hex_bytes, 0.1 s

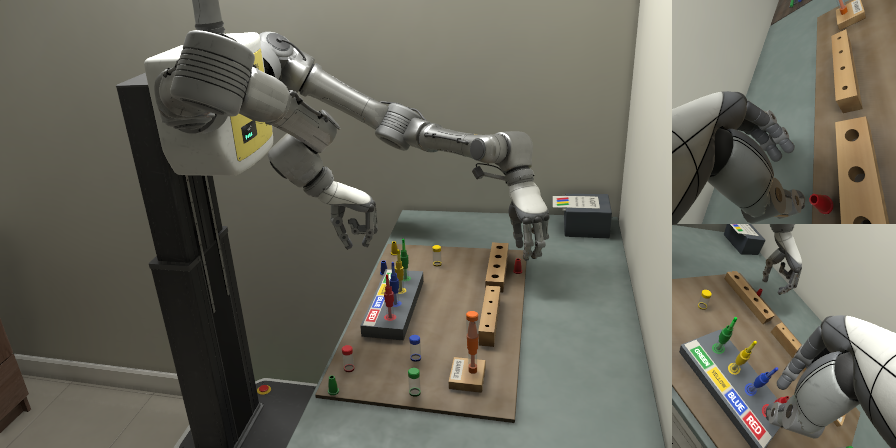R -14 593 1191, 1 100 0, 100 -1 7, 9, tips 16 33 134, 16 68 136, 7 47 80, -11 43 71. L 365 708 1313, 0 100 0, -20 0 98, 42, tips 14 -22 134, 26 -80 135, 7 -80 135, -11 -44 71. Camera 793, -4 42 91, 100 10 0

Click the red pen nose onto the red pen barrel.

7C97C17F7800800800EA28008008008008008008008008008008008008028118107FE7FE840991800800800800800800800800800800800800
